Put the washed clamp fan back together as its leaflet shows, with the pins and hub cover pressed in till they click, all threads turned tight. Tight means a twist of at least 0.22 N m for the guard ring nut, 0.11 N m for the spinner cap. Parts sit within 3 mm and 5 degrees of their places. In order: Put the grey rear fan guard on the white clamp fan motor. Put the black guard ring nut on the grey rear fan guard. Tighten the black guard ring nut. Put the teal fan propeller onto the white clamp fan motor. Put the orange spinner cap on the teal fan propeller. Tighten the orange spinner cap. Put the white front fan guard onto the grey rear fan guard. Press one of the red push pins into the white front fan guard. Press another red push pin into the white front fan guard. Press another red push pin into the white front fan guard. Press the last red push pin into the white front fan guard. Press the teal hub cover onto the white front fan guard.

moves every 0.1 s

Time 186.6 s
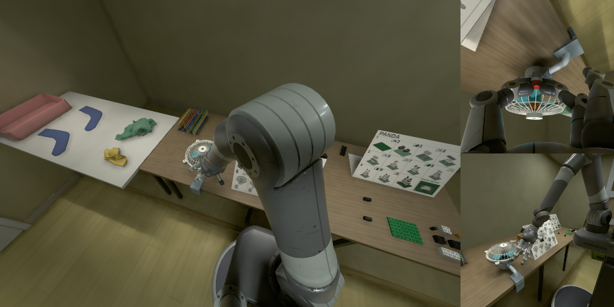C552 R472679361478588542411500455009t500482657i530595676m500514659r470600674e514536283

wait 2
R501500499t500511495m500483490r500499500
R501499499t500504498m500493497
Rt500499500m500501500r500501500
R501497499t500498500m500502500r500501500
R500488499500501500500t500496500m500503500
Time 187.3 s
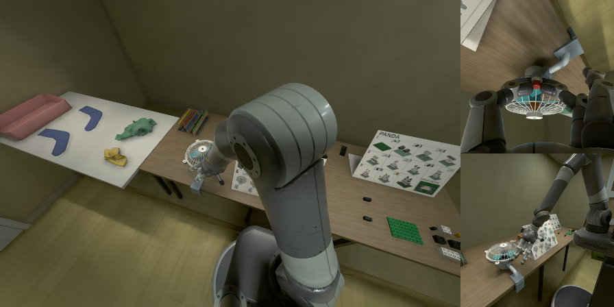C553 R472679361478588542411500455011t500481657i530595676m500515660r470600674e514536283

R500476500t500495500m500504500
R502463501499502500500i500513493m500507500r500511493
R504454503499504500500i500519489r500517488
R507449505499505500500i500519488r500518487
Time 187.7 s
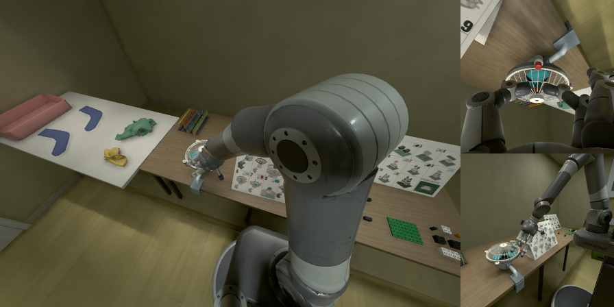C553 R473663361480588543409500458021t500476657i530605671m500521660r470608669e526530277

R512449507499506499500i500516489r500514489
R520454512499509499500i500512491r500509493
R528460516498511500500t500499501i500508493r500506496
R535469520498513500500i500504496
